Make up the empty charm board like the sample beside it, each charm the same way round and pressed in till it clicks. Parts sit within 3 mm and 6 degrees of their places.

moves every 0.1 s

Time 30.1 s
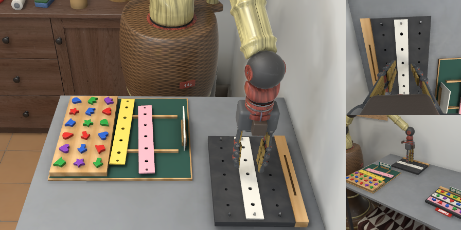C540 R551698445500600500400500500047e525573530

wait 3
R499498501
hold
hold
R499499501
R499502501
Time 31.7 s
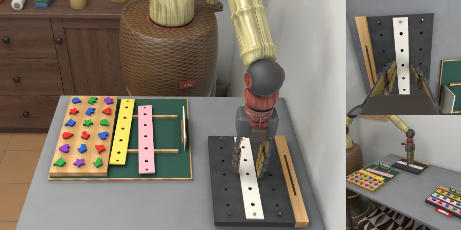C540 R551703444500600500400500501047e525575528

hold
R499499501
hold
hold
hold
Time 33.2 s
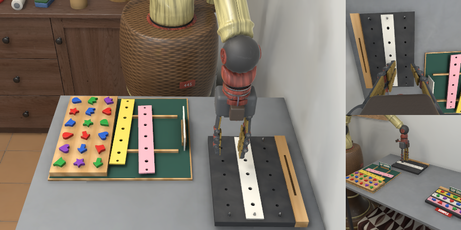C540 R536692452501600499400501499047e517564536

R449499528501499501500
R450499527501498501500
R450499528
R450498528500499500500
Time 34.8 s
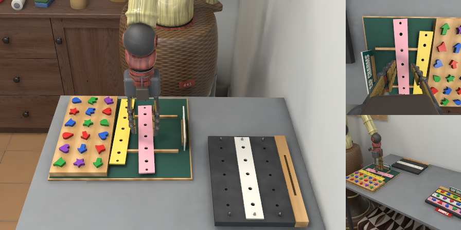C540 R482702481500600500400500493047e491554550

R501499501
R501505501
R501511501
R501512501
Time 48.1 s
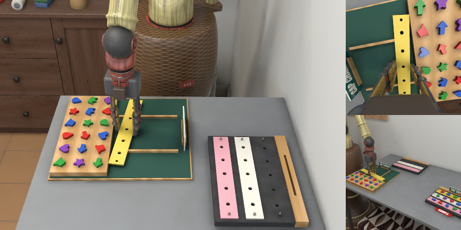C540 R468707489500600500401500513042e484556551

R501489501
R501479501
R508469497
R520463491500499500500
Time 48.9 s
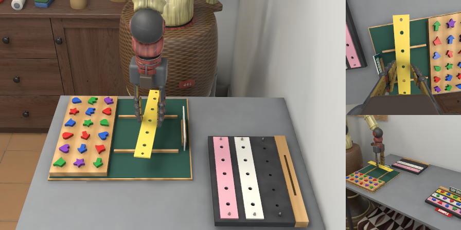C540 R489692479499600501401499510042e494550555

R551499477499498499500
R551498479
R550498479499498499500
R551498478
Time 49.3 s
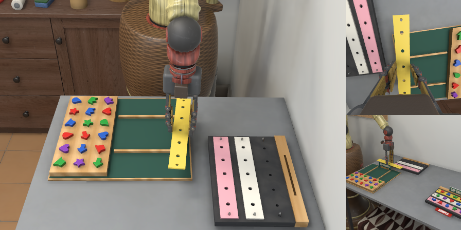C540 R507692471500600500400499508042e503553549

R551499477500498500500
R551499477
R550499477499498499500
R550499478
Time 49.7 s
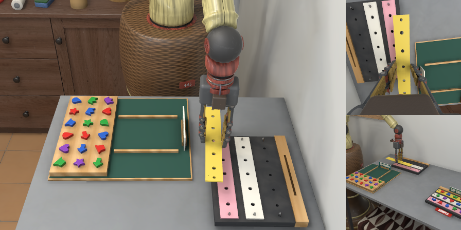C540 R529692461499600501400499506042e513559542

R549498478499498499500
R549498478
R549499478500498499500
R550499477
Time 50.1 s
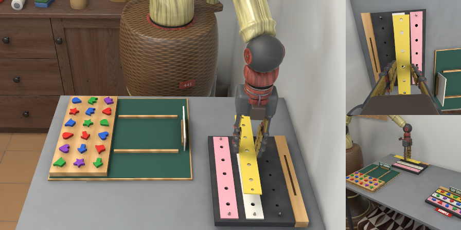C540 R553692450499600501400499503042e524566536

R544505480499498499500
R534513485
R521520491499499499500
R509519496
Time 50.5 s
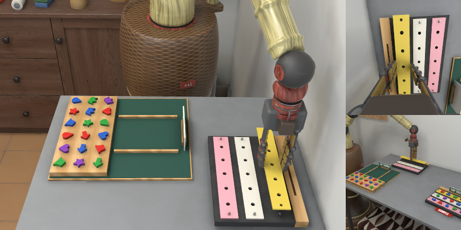C540 R566698444499600500400499501042e532576529

R501514499
R498506501
R498500501
hold
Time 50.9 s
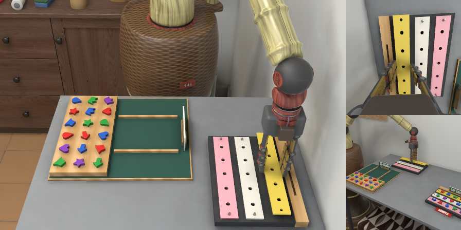C540 R566701444500600500400500501042e533578528

hold
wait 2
R497498500
hold
hold
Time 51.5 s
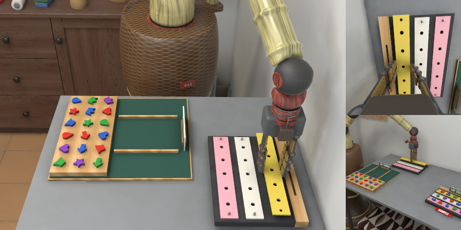C540 R566702444500600500400500501042e532578528

R498498501
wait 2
R499500501
R499502501
R499504502501500500500
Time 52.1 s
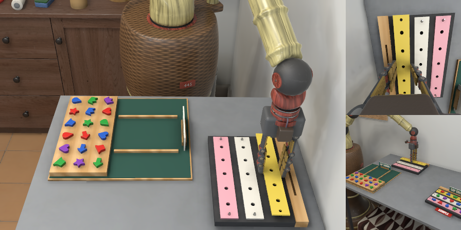C540 R566702444500600500400500501042e532579528

R499504501
R499504501
R498504501
R498504501
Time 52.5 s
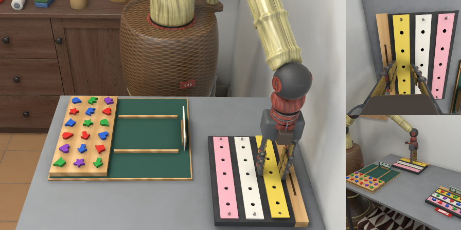C540 R566704444500600501400500501042e533580527

hold
hold
hold
R499499501500500500510
R499499501500500500504
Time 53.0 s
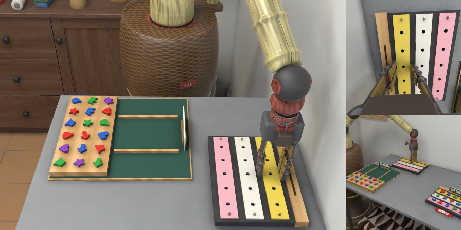C540 R566706444500600501400500501042e533581527

R499498501
R499494501
R498489501
R497482501
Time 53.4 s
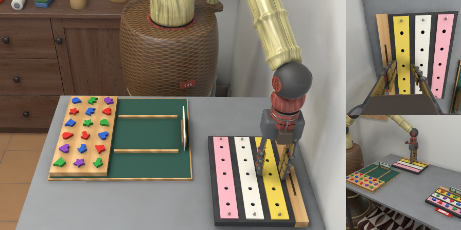C540 R566703444500600501400500501046e533580527

R493479502500499500500
R477478504500497500500
R458482508500496500500
R446488510500496500500
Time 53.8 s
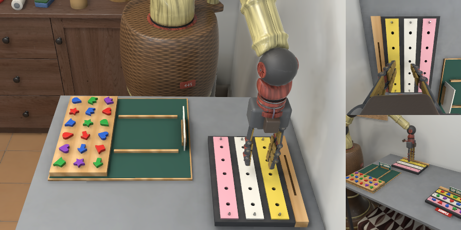C540 R554696446500600500400500496046e527573531

R443494511500496500500
R443499511500495500500
R444499511500495500500
R443499511501495500500
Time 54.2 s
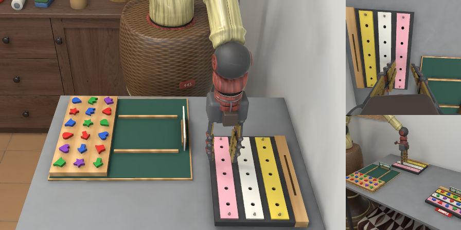C540 R534695450501600500400501490046e515566534

R443498511500496501500
R443498511500496501500
R444498512500495501500
R444499511500495501500
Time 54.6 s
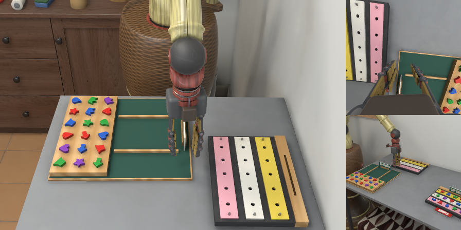C540 R507696454500600500401500483046e504563537

R445498511500496501500
R445498511500496500500
R445498512500496500500
R444498512500495501500
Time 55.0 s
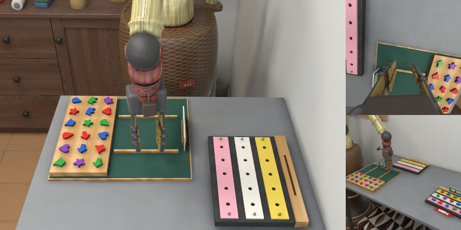C540 R486696458501600500403501478046e493561540

R444498511500495501500
R445499511500496501500
R445499512500496501500
R445498512500495501500
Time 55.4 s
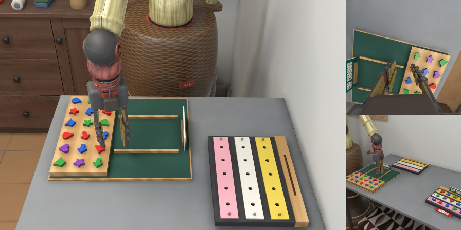C540 R460696463501600500405501470046e481561542

R446498511500495501500
R452500510500496501500
R460503509500496501500
R475508506
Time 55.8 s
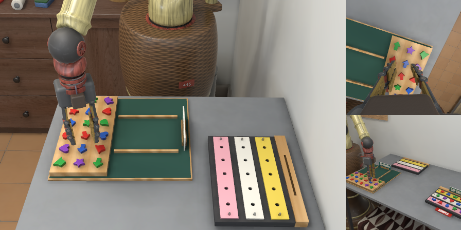C540 R440697466501600500407501464046e471563543

R488512503
R498509502
hold
hold
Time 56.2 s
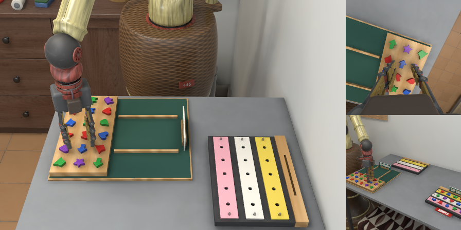C540 R439700466500600500407500464046e469565541

hold
R500498501
hold
R501499501
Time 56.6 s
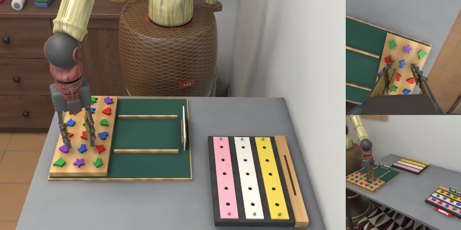C540 R439700466500600500407500464046e469565541

R502498502
R502498502
hold
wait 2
R501498501500500500486
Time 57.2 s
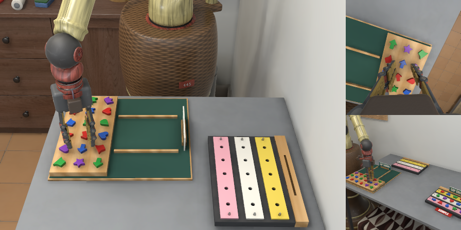C540 R439700466500600500407500464046e470565541

hold
hold
hold
hold
hold
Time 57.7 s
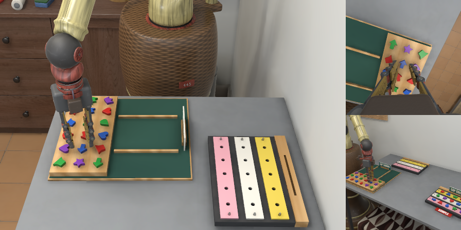C540 R439700466500600500407500464032e470565541

hold
hold
R501501501
R501506501
R501509501500499500500
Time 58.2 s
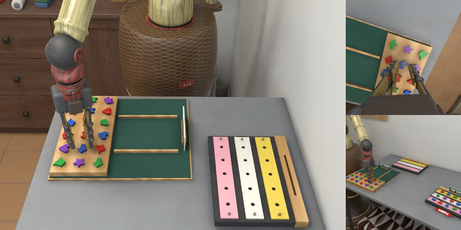C540 R439701466500600500407500464032e469566541

R501508501
R501504501
hold
hold
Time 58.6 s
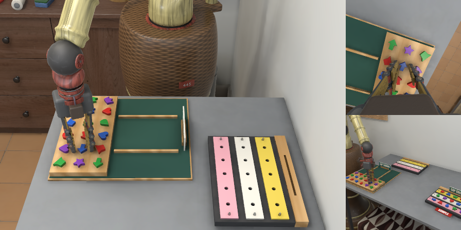C540 R439705466500600500407500464032e469567540

R500498501
hold
R500498501500500500483
hold
hold
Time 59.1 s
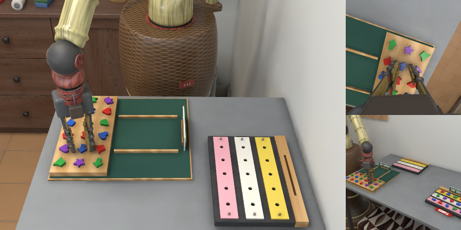C540 R439705466500600500407500464032e469567540

hold
hold
hold
hold
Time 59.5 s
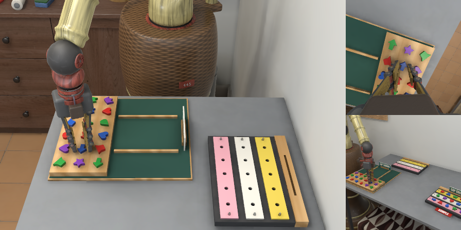C540 R439705466500600500407500464025e469567540

hold
hold
hold
hold
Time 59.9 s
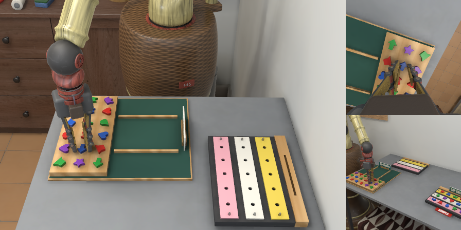C540 R439705466500600500407500464024e469567540

R501496502
R501489502
R501478501
R509468501
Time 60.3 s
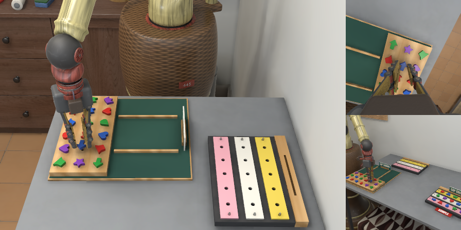C540 R439701466500600500407500463024e470565541

R523463502
R538469502500499500500
R550482502
R556495503500499500500
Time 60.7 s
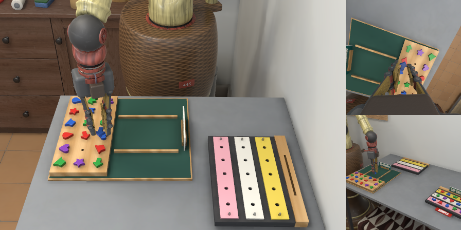C540 R456689467499600500407499463024e478557546

R557499503
R556499503500499499500
R556498503
R556498503500499499500
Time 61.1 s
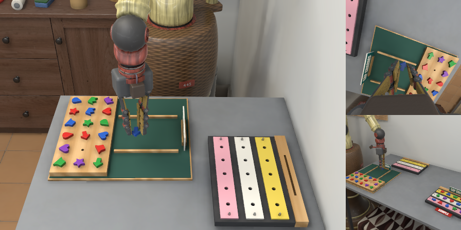C540 R480689468499600500408499462024e489554548

R557498503
R557498503500499499500
R557498503
R557499503500499499500
